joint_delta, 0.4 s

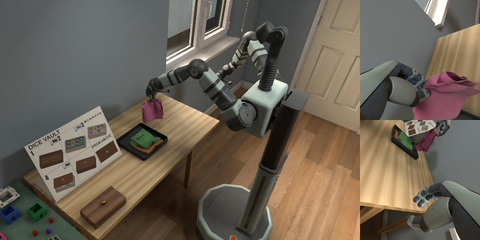R joints 130 22 -22 109 -50 -8 -73, 470 -244 127, 8 14 -99, 58 80 16, 27, tips 13 20 104, 20 59 105, 5 59 105, -8 34 55. L joints 133 3 -10 85 -33 -13 -27, 620 174 222, 5 -3 -100, -80 60 -6, 0, tips 13 -32 104, 20 -45 105, 6 -45 105, -9 -36 47. Torso joints 734. Base. Camera -263 1276 1194, 41 -67 -62, -82 -57 8

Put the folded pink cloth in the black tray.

R500500500500500500500501t500500500i500500500m500500500r500500499 L506509488513530524528499t502486495i498508497m499507496r500501501
